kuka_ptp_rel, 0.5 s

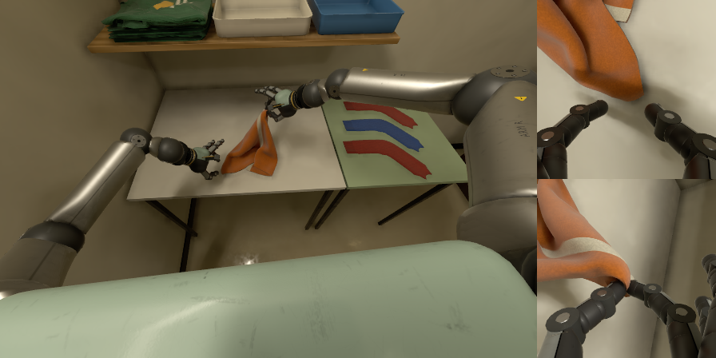R joints 90 38 -108 87 -22 -3 107, 734 -76 965, 55 53 -64, 61 26 75, 0, tips 0 -10 145, 23 78 145, 0 7 147, -23 78 145. L joints 36 39 -39 96 -69 -30 98, 586 158 827, 33 -37 -87, -89 18 -42, 35, tips 0 27 145, 23 -103 129, 0 -26 147, -23 -101 131. Torso joints 746. Base. Head -6 59. Camera 123 -7 1457, 51 -6 -86, -11 -99 0

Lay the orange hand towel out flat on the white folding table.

L: PTP_REL {A1 -0.22, A2 -1.10, A3 -0.98, A4 -1.36, A5 1.30, A6 -0.83, A7 -1.65}
L: GRIP(35.6)
